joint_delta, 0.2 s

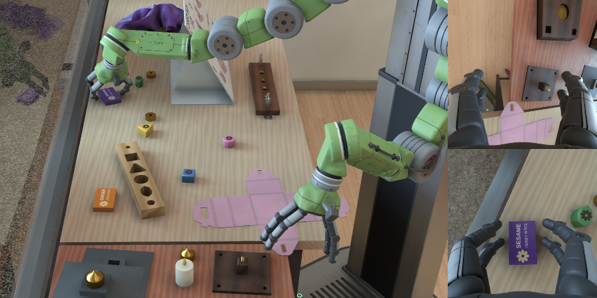R joints 43 46 3 39 129 86 -55, 484 -715 25, -8 -50 -86, -99 16 0, 67, tips 18 -42 147, 18 42 146, -18 42 146, -18 -41 147. L joints 4 -13 45 95 131 133 -80, 520 231 116, 37 3 -93, 83 -46 31, 126, tips 18 74 147, 18 -74 147, -18 -74 147, -18 74 147. Torso joints 700. Base. Camera 1355 1088 1175, -49 -66 -57, -82 57 3

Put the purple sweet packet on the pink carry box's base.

R500500500500500500500482t500511500i500489500m500489500r500511500 B500500500
